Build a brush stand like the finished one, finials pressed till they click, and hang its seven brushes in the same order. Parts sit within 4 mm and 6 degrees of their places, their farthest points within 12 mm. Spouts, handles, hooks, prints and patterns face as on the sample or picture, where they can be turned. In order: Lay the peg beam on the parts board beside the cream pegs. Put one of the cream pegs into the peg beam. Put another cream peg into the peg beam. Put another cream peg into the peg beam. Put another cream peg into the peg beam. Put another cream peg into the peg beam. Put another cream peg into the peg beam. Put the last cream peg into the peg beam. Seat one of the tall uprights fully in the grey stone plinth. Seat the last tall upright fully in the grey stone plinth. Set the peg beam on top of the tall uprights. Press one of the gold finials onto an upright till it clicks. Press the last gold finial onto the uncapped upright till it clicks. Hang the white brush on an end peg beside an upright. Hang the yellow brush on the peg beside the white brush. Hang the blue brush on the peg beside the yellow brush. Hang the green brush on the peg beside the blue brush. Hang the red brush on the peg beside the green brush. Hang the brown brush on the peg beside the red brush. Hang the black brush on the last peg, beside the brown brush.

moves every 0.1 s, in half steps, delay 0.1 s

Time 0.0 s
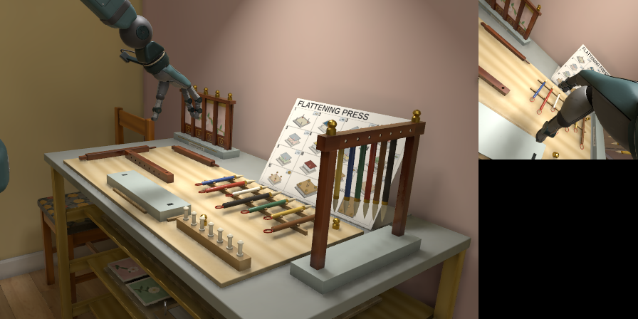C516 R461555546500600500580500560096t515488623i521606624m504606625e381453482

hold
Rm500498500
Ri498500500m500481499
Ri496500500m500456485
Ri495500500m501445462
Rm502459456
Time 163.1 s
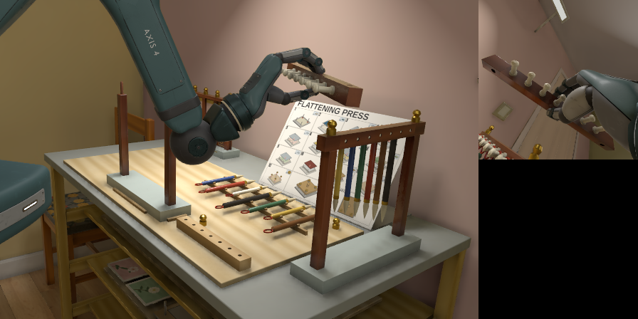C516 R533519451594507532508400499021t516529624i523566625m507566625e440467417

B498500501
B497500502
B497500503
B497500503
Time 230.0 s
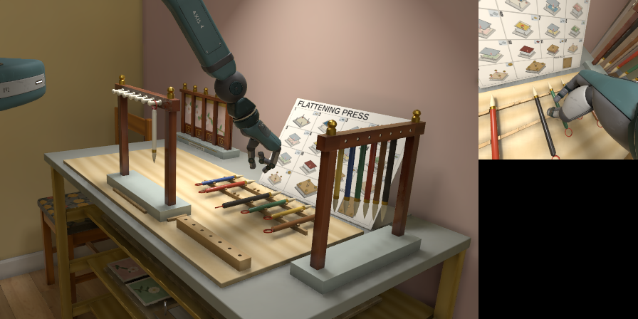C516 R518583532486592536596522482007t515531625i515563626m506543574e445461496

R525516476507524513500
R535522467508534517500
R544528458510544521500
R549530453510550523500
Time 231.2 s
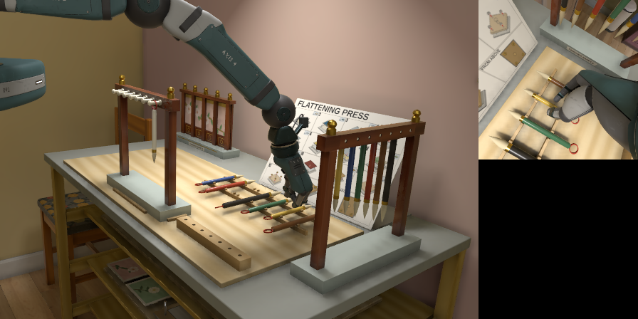C516 R538599515491581558551553432007t515531625i515563626m506543574e454490486

R500508498500500500500
hold
hold
hold
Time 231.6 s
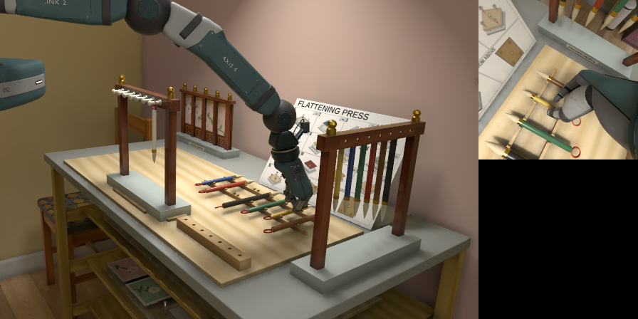C516 R538601514492581558550554432007t515531625i515563626m506543574e455492486

R500514504
R501528506
R501530508500498500500
R499520510
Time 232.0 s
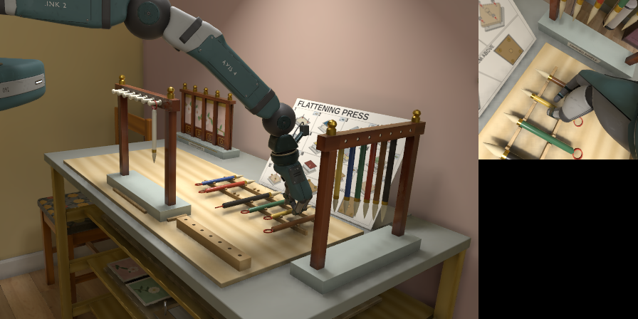C516 R538604515492581558550554432007t515531625i515563626m506543574e455495487

R497510508
R499506506t500507500i501494500
hold
R500502502t500507500i501494500
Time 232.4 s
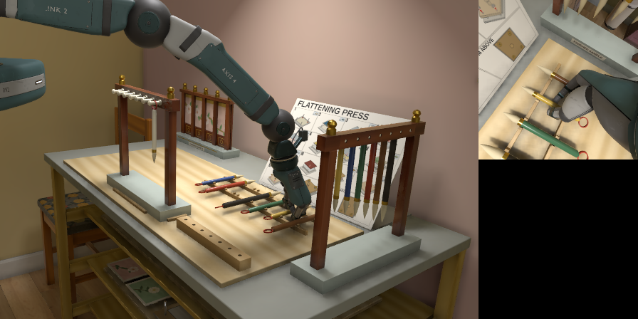C516 R538607516491581558551554433006t515532625i515562626m506543574e454499487

Rt500501499i500495500
Rt500506498i500495498
Rt501510496i502491496m500500497
Rt501514495i502488495
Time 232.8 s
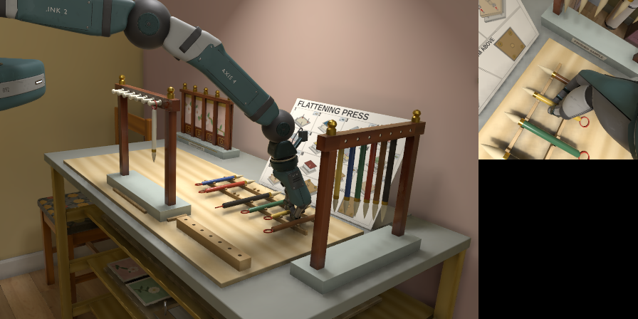C516 R538607517491581558551554433000t515535625i516558626m506543574e454499487

Rm500500497
Rt501512496m500500497
R500498500m500500497
R500484498m500500497
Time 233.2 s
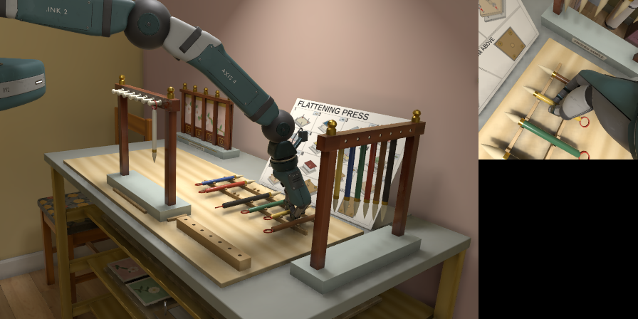C516 R538607517491581558551554433000t515537624i516558625m506544571e454499487

R498464498500498498500
R489440487499488494500m500500497
R479428472495476487500
R464434454492464479500
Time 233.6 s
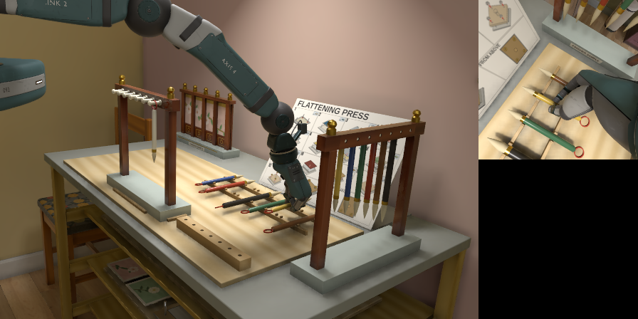C516 R537600516491582557554552434000t515537624i516558625m507544567e454490487

R453450445487456473500m500500497
R448464438483452470500
R446472440477452470500
R446476440475452469500m500501498
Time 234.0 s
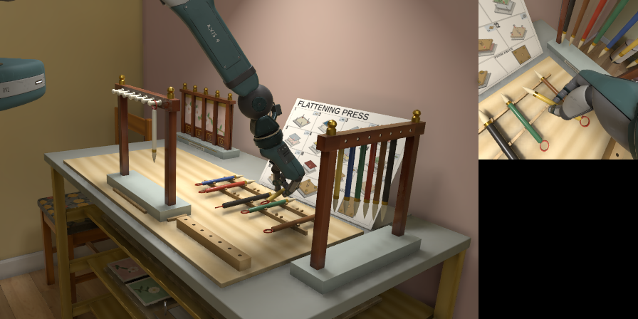C516 R529589505492588547579534450000t515537624i516558625m507544564e451468482

R446476440471454469500
R446476440469456469500
R446478442465458468500
R445478444463460470500
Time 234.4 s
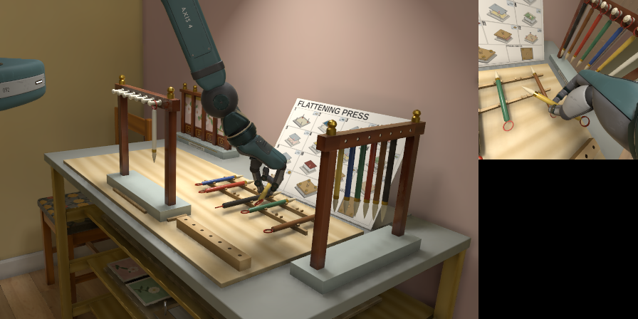C516 R518584491501596527597506475000t515537624i516558625m507545562e447455476

R445480446461462472500
R445480448457464471500
R447482452455466471500
R446480458455466471500
